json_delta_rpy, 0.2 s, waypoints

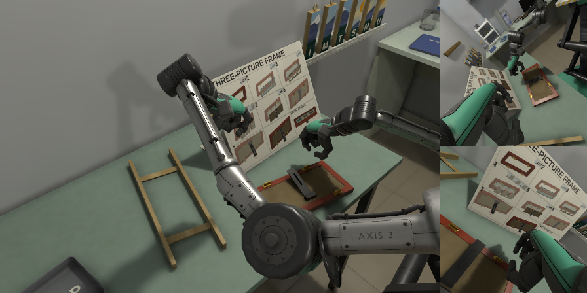R 436 -137 63, 0 2 -100, 96 -29 -1, 5, tips 17 32 106, 18 62 107, 6 43 75, -10 41 66, -21 39 60. L 521 134 233, 1 -1 -100, 18 98 -1, 22, tips 16 -21 106, 17 -72 108, 7 -43 74, -10 -40 66, -22 -39 59. Base. Camera 134 622 743, 49 -58 -64, -76 -65 0

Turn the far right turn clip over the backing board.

{"right": {"position": {"x": 2.7, "y": 15.4, "z": -12.0}, "rotation": {"roll": -0.2, "pitch": -0.4, "yaw": -3.1}, "grip": 0.07, "thumb": {"thumb_x": -0.1, "thumb_y": -0.9, "thumb_z": -0.2}, "index": {"index_x": -0.3, "index_y": -0.4, "index_z": 0.2}, "middle": {"middle_x": 0.3, "middle_y": -0.2, "middle_z": -1.0}, "ring": {"ring_x": -0.1, "ring_y": -0.2, "ring_z": -1.0}, "little": {"little_x": -0.2, "little_y": -0.7, "little_z": -0.5}}, "left": {"rotation": {"roll": 0.3, "pitch": 0.0, "yaw": -0.1}, "thumb": {"thumb_x": -0.1, "thumb_y": 0.0, "thumb_z": 0.0}, "index": {"index_x": 0.7, "index_y": 0.0, "index_z": 0.0}, "middle": {"middle_x": 0.0, "middle_y": -0.7, "middle_z": -0.6}, "ring": {"ring_x": 0.0, "ring_y": -0.2, "ring_z": 0.1}, "little": {"little_x": 0.5, "little_y": 0.0, "little_z": -0.4}}, "base": {"forward": -0.5, "left": -0.4, "turn_left": 0.0}}
